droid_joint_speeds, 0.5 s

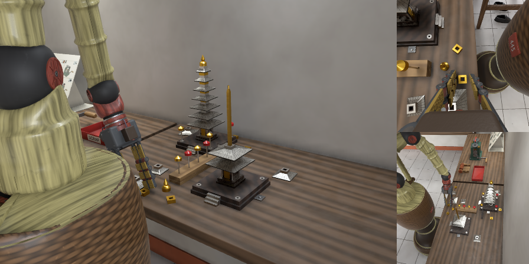R joints -33 2 65 100 -39 33 159, 340 89 28, 0 -41 -91, -100 0 0, 35. Torso joints 253. Base. Camera -257 -604 514, 73 59 -35, 61 -79 -5

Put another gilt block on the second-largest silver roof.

[0.00, 0.01, 0.00, -0.01, 0.00, 0.00, 0.01, 1.00, 0.000, 0.000, 0.000, 0.000]
